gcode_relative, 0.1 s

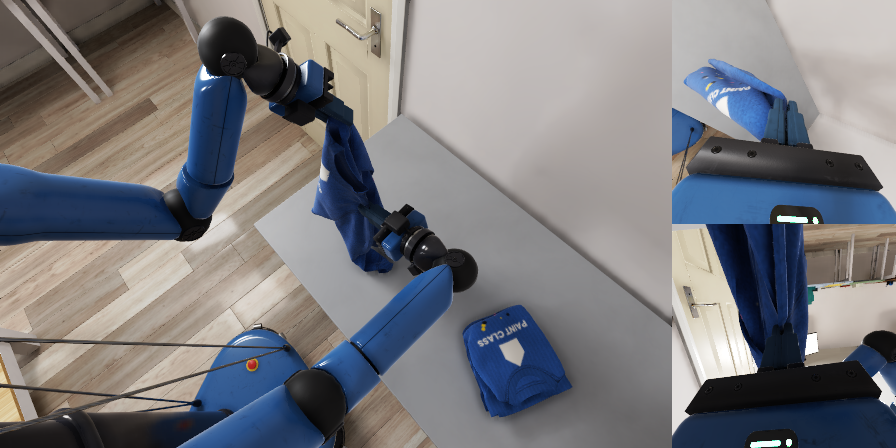R 582 30 284, -7 96 -26, -99 -10 -9, 3. L 603 110 478, 56 -28 -78, 53 -61 59, 7. Base. Camera 352 -263 985, 21 39 -90, 78 -62 -9

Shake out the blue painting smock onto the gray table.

T1 G91 G1 X-2.1 Y5.6 Z-3.8 A1.8 B1.8 C1.4 S0.0
T2 G91 G1 X-0.8 Y0.4 Z-0.9 A0.3 B0.0 C-1.2 S6.0
